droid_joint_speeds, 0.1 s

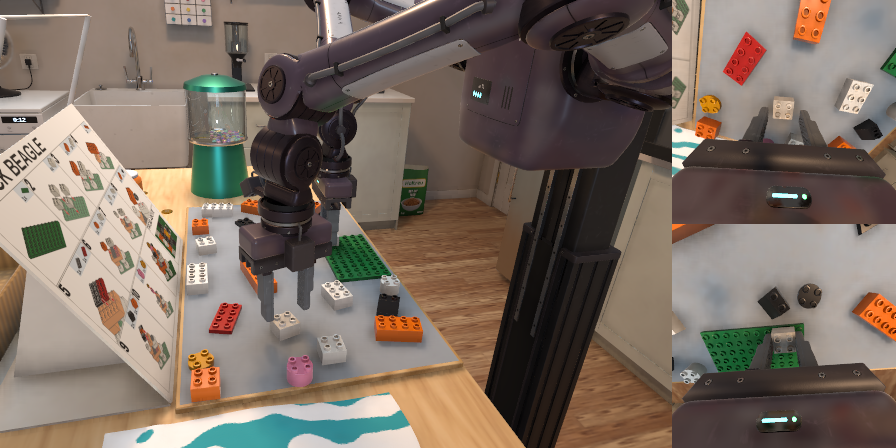R joints 110 17 -124 112 -58 8 1, 400 -57 38, 0 0 -100, 0 -100 0, 30. L joints 108 31 -125 91 -64 14 77, 523 181 53, 0 -1 -100, -95 -31 0, 44. Torso joints 783. Base. Camera 614 698 410, -26 -87 -41, -96 27 5

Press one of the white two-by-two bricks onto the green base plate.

[-0.04, -0.03, -0.01, -0.02, 0.01, -0.03, 0.01, 1.00, 0.00, 0.00, 0.00, 0.00, 0.00, 0.00, 0.00, 0.60, 0.000, 0.000, 0.000, 0.00]
